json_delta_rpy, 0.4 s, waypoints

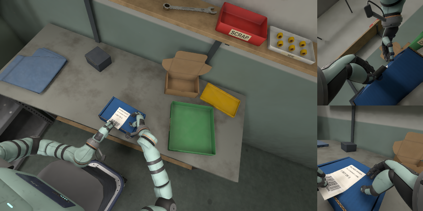R 506 -52 934, -4 60 -80, 95 26 15, 30, tips 13 18 104, 18 60 105, 3 61 105. L 427 14 934, 81 0 -59, -59 0 -81, 0, tips 13 -36 104, 19 -44 104, 4 -44 105. Base. Camera 277 -215 1757, 42 9 -90, 49 -86 15

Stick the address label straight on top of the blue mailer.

{"right": {"position": {"x": -0.2, "y": -0.6, "z": -2.3}, "rotation": {"roll": -0.2, "pitch": 0.2, "yaw": -0.5}, "grip": 0.38, "thumb": {"thumb_x": -0.9, "thumb_y": -0.2, "thumb_z": 0.2}, "index": {"index_x": 0.0, "index_y": 0.1, "index_z": 0.0}, "middle": {"middle_x": -0.3, "middle_y": -0.9, "middle_z": -0.1}}, "left": {"position": {"x": 3.7, "y": 0.3, "z": 15.9}, "rotation": {"roll": 0.0, "pitch": 0.2, "yaw": 0.5}, "thumb": {"thumb_x": 1.6, "thumb_y": -17.5, "thumb_z": -8.1}, "index": {"index_x": -2.2, "index_y": 10.9, "index_z": -5.2}, "middle": {"middle_x": 0.6, "middle_y": 6.8, "middle_z": -3.2}}, "base": {"forward": 0.0, "left": -0.5, "turn_left": 0.0}}
